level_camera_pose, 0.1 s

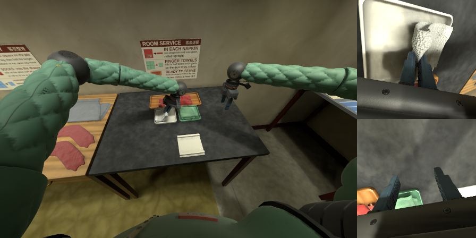R 287 472 576, 0 100 0, 11 0 -99, 59. L -92 582 627, -49 87 -5, -87 -49 -10, 7. Base. Head -7 46. Camera 1434, 0 72 69, 100 0 0
R572618394500600500511500401059 L477645407451587495413451490007 B500500500 E500500

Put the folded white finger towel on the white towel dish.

L480648407448585494416447490006
